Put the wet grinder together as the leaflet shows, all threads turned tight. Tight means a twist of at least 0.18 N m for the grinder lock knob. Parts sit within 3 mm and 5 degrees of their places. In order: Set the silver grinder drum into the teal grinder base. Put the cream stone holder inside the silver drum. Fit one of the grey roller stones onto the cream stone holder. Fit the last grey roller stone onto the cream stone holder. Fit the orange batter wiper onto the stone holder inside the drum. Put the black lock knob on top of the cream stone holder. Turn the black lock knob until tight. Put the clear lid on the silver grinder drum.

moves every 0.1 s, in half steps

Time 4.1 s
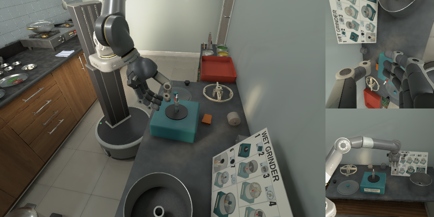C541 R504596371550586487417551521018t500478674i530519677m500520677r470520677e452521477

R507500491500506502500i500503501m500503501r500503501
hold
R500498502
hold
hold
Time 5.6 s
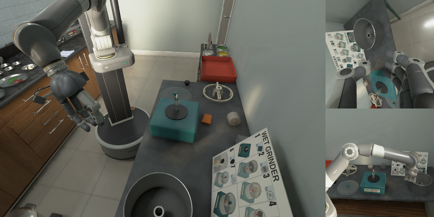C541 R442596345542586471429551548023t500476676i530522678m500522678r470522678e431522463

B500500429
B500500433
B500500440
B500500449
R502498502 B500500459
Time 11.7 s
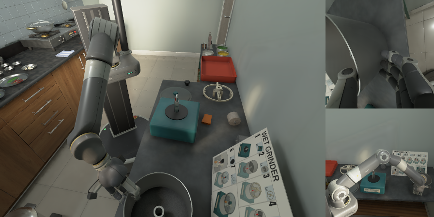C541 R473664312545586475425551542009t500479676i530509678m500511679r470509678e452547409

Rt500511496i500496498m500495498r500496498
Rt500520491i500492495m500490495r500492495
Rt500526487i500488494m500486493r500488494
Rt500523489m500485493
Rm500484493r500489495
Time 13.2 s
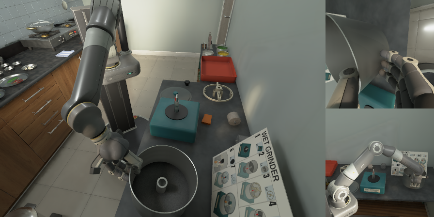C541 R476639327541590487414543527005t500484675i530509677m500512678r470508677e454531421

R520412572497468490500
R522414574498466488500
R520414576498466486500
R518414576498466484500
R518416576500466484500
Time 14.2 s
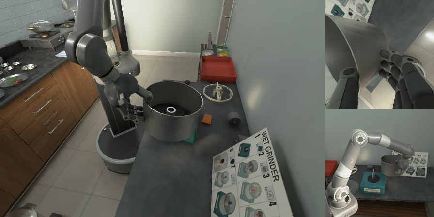C541 R485602366542590511413544478005t500484675i530508677m500512678r470509677e444505449

R511454539504488483500
R505468524
hold
hold
hold
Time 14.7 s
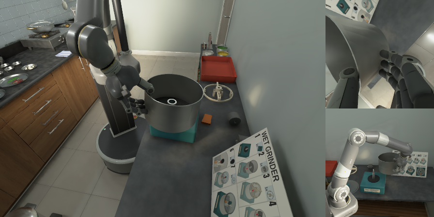C541 R487599369543589513414545475005t500484675i530508677m500512678r470509677e442503453

R498488502504500483500
R498488502506500481500
R502488518508496481500
R512488545508492481500
R522488574506486483500
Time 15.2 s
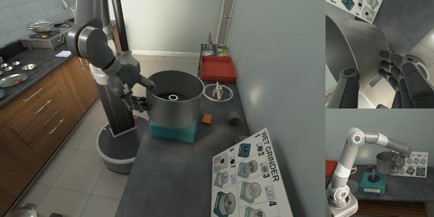C541 R489599376547587516418550472005t500484675i530509677m500513678r470509677e440502454

R528488591506480483500
R526490593508478483500
R523490586508480485500
R520490574508484485500
R516490562508488485500
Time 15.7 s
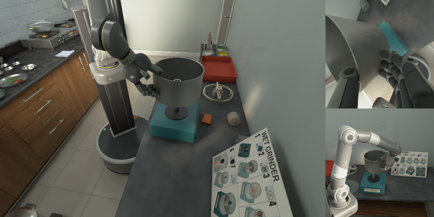C541 R497598399547585526426553459005t500484675i530508677m500513678r470509677e436497465

R509490539508492487500
R502490516
hold
hold
R496490501508500487500
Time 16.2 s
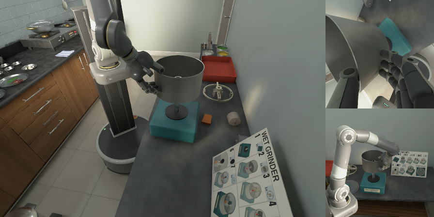C541 R498598402547584527427554457005t500484675i530508677m500513678r470509677e435496467

hold
hold
R496520503508500487500
R497550504510500487500
R496564503
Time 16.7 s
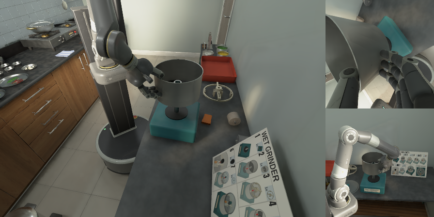C541 R498607403548583529428556458005t500485675i530508677m500513678r470509677e437498464

R496556501
R494542503
R494528503
R498520502
R496514503
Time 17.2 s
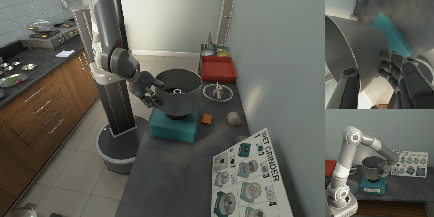C541 R498618403548583529428556458005t500485675i530508677m500513678r470510677e441501458

R496504503
hold
hold
hold
R496490501
hold
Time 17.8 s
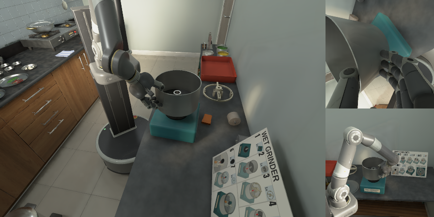C541 R498620403548583528428556458005t500485675i530509677m500513678r470510677e442501458

hold
R494490503
hold
hold
hold
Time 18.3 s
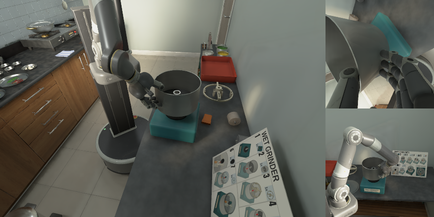C541 R498620403548583528428556458005t500485675i530509677m500513678r470510677e442501458

R498512502
R498534502
R496546501
R496544503
R496536503
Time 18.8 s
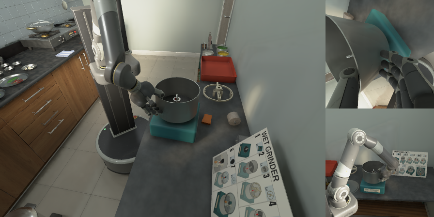C541 R498632403548583529428556458005t500485675i530509677m500513678r470510677e446504452

R496526503
R496510501
hold
hold
R498500502500500502500t500512495i500494498m500491497r500493498
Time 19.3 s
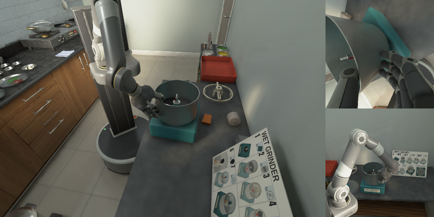C541 R498635403547583528428555459004t500485675i530508677m500513678r470509677e447506449

Rt500499500i500499500m500499500r500499500
Rt500498500i500502500m500502500r500502500
Rt500497500i500504500m500504500r500504500
Rt500497500i500505500m500505500r500505500
Rt500493500i500512501m500510500r500511501
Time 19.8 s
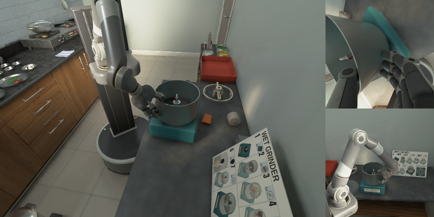C541 R498635403547584528427555459013t500480675i530512677m500517679r470513677e448506450

Rt500489500i500512501m500509500r500511501
Rt500489500i500510501r500510501
Rt500496501
Rt500501500i500503500
R500480500
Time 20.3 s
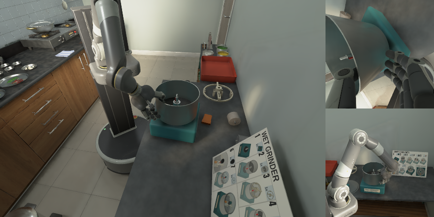C541 R497635403547583529428556459029t500472676i530524678m500525679r470524678e448506449

R500446500t500502500i500501500
R500416502
R500402502
R511404509498494498500t500491500i500509500m500508499r500509500
R531420524492484497500t500487500i500513500m500513499r500513500
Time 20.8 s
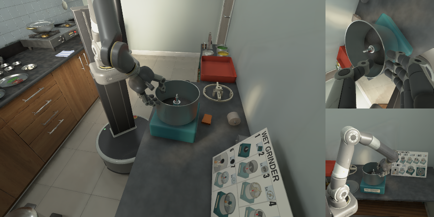C541 R499611404547583528430555455035t500470676i530528678m500528678r470528678e440499461

R554444543488476498500i500512500m500512500
R570470555486472498500
R574488559484470498500
R572494559483468496500
R570496557483468496500
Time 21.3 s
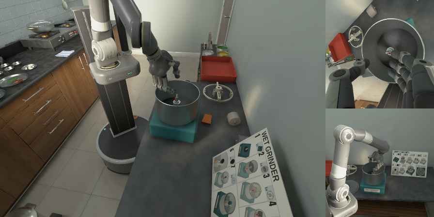C541 R518605420541587528448547429054t500461676i530537678m500537678r470537678e439497470

R568498556483468496500
R566500554483468496500
R565500552483466496500
R563500550485466496500
R561502550485468496500
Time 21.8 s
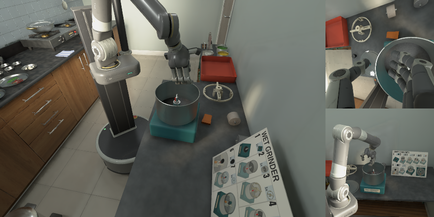C541 R537605435535590526475536410054t500460676i530538678m500537678r470537678e444497472

R561500550485468496500
R559500549486466498500
R559500547488466498500
R559502547488466498500
R559502547488466498500
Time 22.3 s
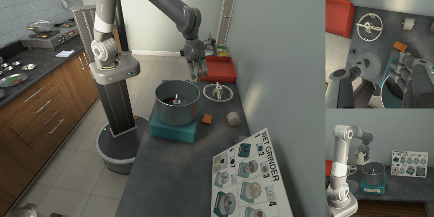C541 R553606448528593524507523403054t500460676i530538678m500538678r470537678e453500473

R559500549488466498500e541514509
R559500547490466497500
R557502547490466497500
R556504545490466497500
R559506547490466497500
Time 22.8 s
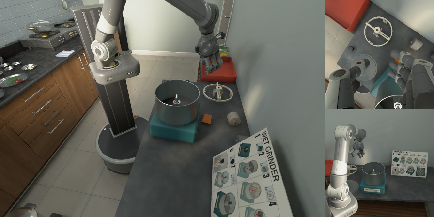C541 R570606461521595523540513409054t500460676i530538678m500538678r470537678e465506474

R559510549490466497500
R559514547492466497500
R559518547492464497500
R557524547492464499500
R557532547492464499500
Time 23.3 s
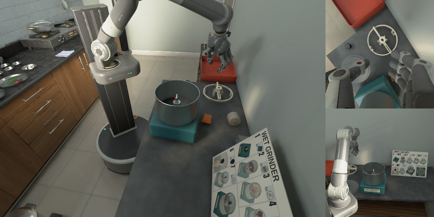C541 R586612474514597521569505428054t500460676i530538678m500538678r470537678e481516475

R556540545494464499500
R552548542494466499500
R547558538494464497500
R541568535494464497500
R534578530496464499500
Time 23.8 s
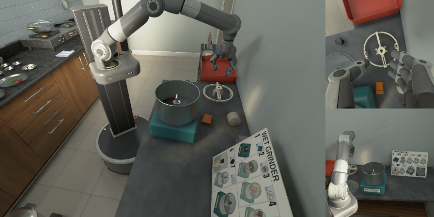C541 R599628485508598519590501456054t500460676i530538678m500538678r470537678e497533477

R527588521496464499500
R520596514496466499500
R511588511496470499500
R505574505498480498500
R500548500500490500500
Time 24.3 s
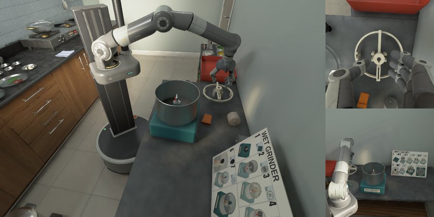C541 R603652488503598517598501482054t500460676i530538678m500538678r470537678e507551478

R497520496
R500502498
hold
hold
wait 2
R500500498
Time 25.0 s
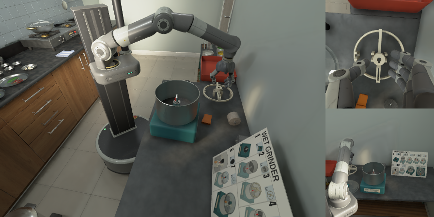C541 R603653488503598518598500482054t500460676i530538678m500538678r470537678e508552478

R502500498
hold
hold
hold
R496524501
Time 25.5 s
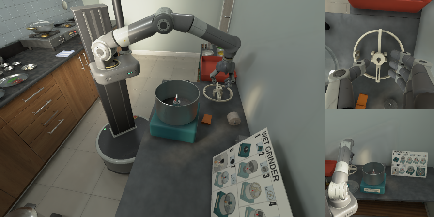C541 R604653488503598518598500482054t500460676i530538678m500538678r470537678e508553477

R494548503
R496554503
R500542502
R500524500
hold
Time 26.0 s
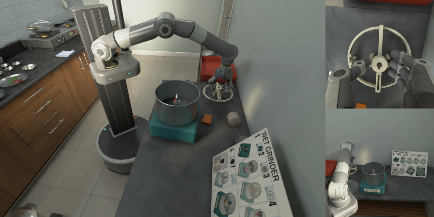C541 R603664488503598518598501482054t500460676i530538678m500538678r470537678e510558477

hold
Rt500504500i500496500m500495500r500496500
Rt500511500i500489500m500489500r500489500
Rt500507498i500497499m500496499r500496499
Rt500502500i500498500m500497500r500498500
Rt500502500i500499500m500499500r500499500
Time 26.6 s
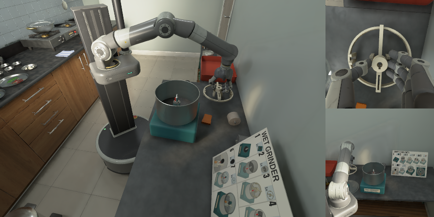C541 R603664488503598518598500482041t500467675i530532678m500531678r470531678e510558477

Rt500512498i500493499m500492499r500493499
Rt500522493i500487497m500487497r500487497
Rt500526490i500486496m500485496r500486496
Rt500520493i500492498r500491498
Rt500516494i500496499m500483496
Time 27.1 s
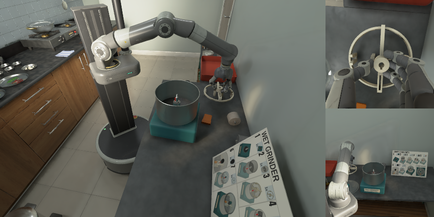C541 R603664488503598517598500482035t500475674i530518674m500532678r470521676e510557477

Rt500512497i500501501m500485497r500497500
Rt500508498i500503502m500487498r500499500
Rt500506499i500504502m500488498r500501501
R498494500t500503499i500505502m500490498r500503501
R498466500498502500500t500502499i500505501m500491498r500504501
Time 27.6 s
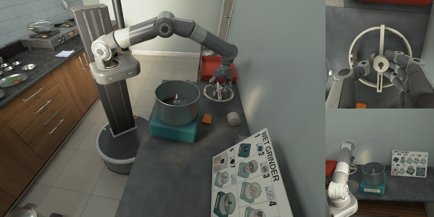C541 R603663488503598517598500482036t500472675i530522677m500532679r470522677e510557477

R498432498498506500500t500501500i500504501m500492499
R496404497498516500500t500501500i500503501m500493499r500503501
R489396491498524502500m500492498r500501500
R482396486499530504500t500503499m500492498
R475398479499532504500m500494498
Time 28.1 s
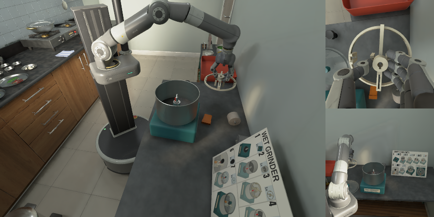C541 R600637486505599515592501462037t500470676i530526678m500530679r470524677e503542479

R466402470496532503500t500503499m500493498
R457408463496534503500
R450416456498536502500t500504499
R445424453498536502500i500499499
R441434447498536502500t500506498m500492498r500499500
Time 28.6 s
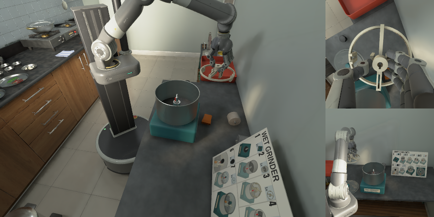C541 R587613474508599510574500433037t500470676i530525677m500530679r470524677e488521479

R438442446498536502500
R434450444498536502500
R434456442498536502500
R432462442498536500500i500499500
R432466440498536500500
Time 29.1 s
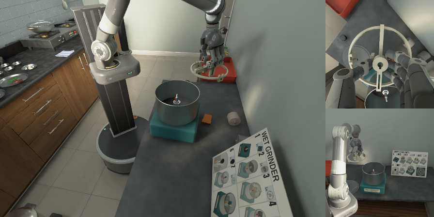C541 R568601458511599505546499411036t500471676i530524677m500530679r470524677e470507479

R429466439500536500500t500506499
R427468437500534500500
R425470435498534500500
R425470435500536500500
R425472433500536498500t500505498i500501500m500493498
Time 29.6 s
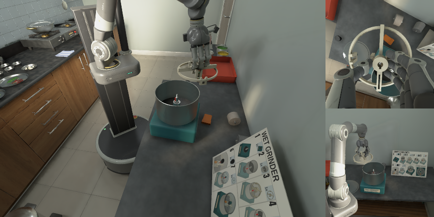C541 R548592440514599501513499401036t500471676i530524677m500530679r470524677e453499480

R422476432500534498500t500504499
R420482432500532498500t500503499r500501500
R422490432500532498500
R427510437500530498500m500492498
R434532444500526500500t500505498
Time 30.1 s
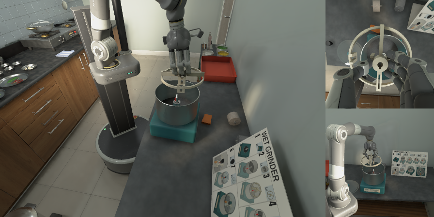C541 R526592422517599496482499402037t500470676i530524677m500530679r470524677e439495480

R459546465500520500500t500506498m500492498r500499500
R486548488500510500500i500499500
R498532498500504500500t500507498m500491498r500498500
hold
hold
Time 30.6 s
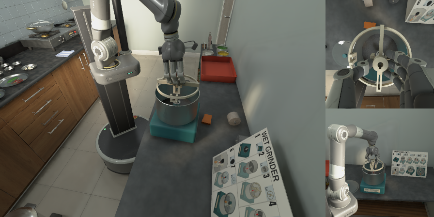C541 R522600419517599495475500403036t500471675i530524677m500530679r470523677e439495479

Rt500506499
R500504502t500505499m500492498r500501500
R500530500500500502500t500504499i500501500
R498556498
R500568498t500503499m500493498
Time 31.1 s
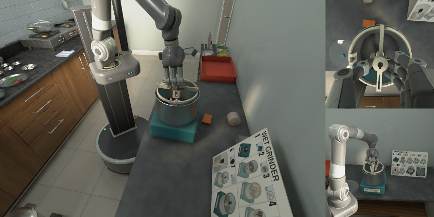C541 R522609419515599496475500403036t500471676i530524677m500530679r470523677e442496478

R500564498r500501500
R498548500t500504499m500492498
R500534500t500505499
R500528500t500506499m500491498r500499500e518506500
R500528502i500499500
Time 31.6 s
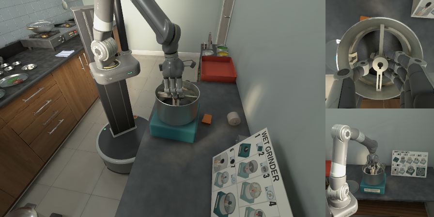C541 R522621418516599496475500403036t500471676i530524677m500530679r470524677e449498475

R500528502
R498526500m500492498
R498526500t500504498i500501500
R500524500t500503499m500493498r500501500
R500514500i500502501
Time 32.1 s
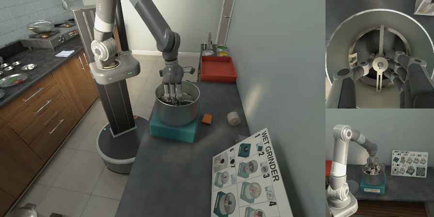C541 R522628418516599496475500403036t500471676i530525677m500530679r470523677e452500473

Rm500492498
Rt500505499i500500501
Ri500499500m500491498r500499500
Rt500504499m500494499
Rt500501500i500500499m500498500r500499500
Rt500499500i500502500m500501500r500501500
Rt500497500i500503500m500502500r500503500
Rt500496500i500505501m500503500r500505500
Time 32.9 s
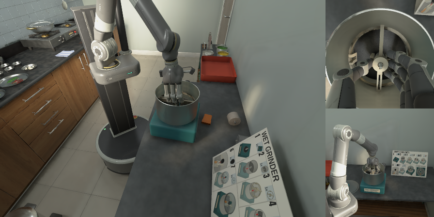C541 R522628419516599496475500403040t500469676i530527677m500532679r470525677e453500473

R500502500t500495500i500505500m500504500r500506500
Rt500492500i500510500m500507499r500511500
Rm500504499r500510501
hold
hold
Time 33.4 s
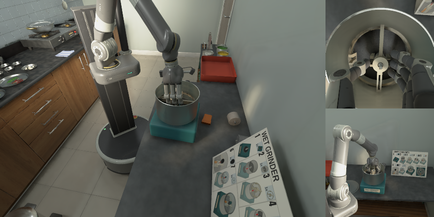C541 R522629419516599496475500403053t500461676i530537678m500538678r470537678e453500473

R500494500
R500466500
R500434500t500496500i500504500m500504500r500504500
R506412497496500501500t500487500i500513500m500512500r500513500
R515406492494500499500m500512500r500513500
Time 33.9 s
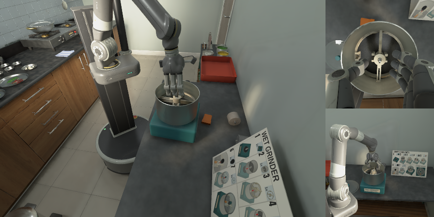C541 R523613418516598493475498403066t500454676i530544678m500544678r470544678e447497477

R540422481494500497500m500509500
R565448469492500497500
R584484461492500497500
R589512458492500497500
R587530456489500495500
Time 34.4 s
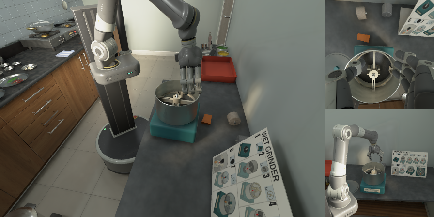C541 R543606408519597486475491404079t500448676i530550678m500550678r470550678e455501474

R585540458487500494500
R584548461487500494500
R582552463487500494500
R580554461487500494500
R578554462487498494500
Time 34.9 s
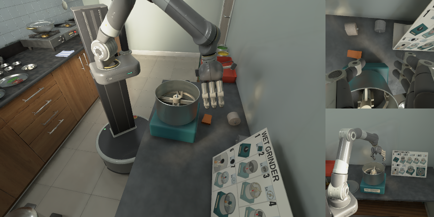C541 R566619397522594475474481405079t500448676i530550678m500550678r470550678e475513468

R578556463487498494500
R578556463487500494500
R578558463487500494500
R578558462487500494500
R578560462489500493500
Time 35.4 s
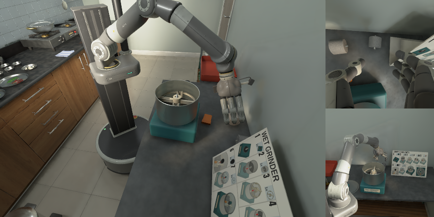C541 R588634386526590466474472408079t500448676i530550678m500550678r470550678e493533464

R576562464489498493500
R570566465489500493500
R564568467489500493500
R544566478
R521556487496500497500
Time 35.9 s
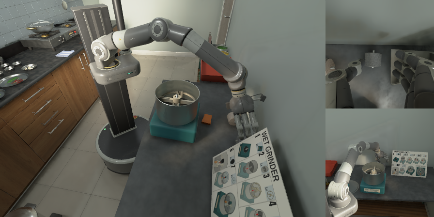C541 R604652379529587459473467410079t500448676i530550678m500550678r470550678e505558458

R507530495
R502510500
hold
hold
R498522500
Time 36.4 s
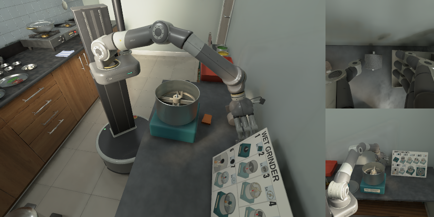C541 R604655378530586458472466410079t500448676i530550678m500550678r470550678e506561458

R498546500
R498558498
R500554498
R500546500
R500536500
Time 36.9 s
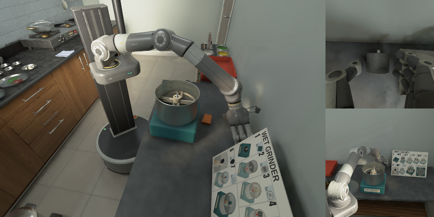C541 R604669378529586458472466410079t500448676i530550678m500550678r470550678e508569457

R500520500
hold
hold
Rt500504500i500496500m500496500r500496500
Rt500505500i500495500m500495500r500495500
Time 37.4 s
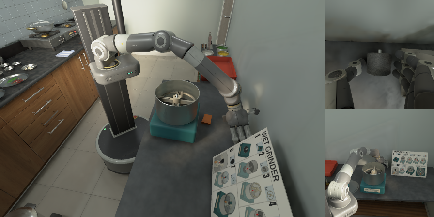C541 R604671378530586458472466410076t500449676i530548678m500549678r470549678e508571457

Rt500505500m500495500r500495500
Rt500505500i500495500m500495500r500495500
Rt500505500i500495500m500495500r500495500
Rt500505500i500495500m500495500r500495500
Rt500499500i500495500m500495500r500495500
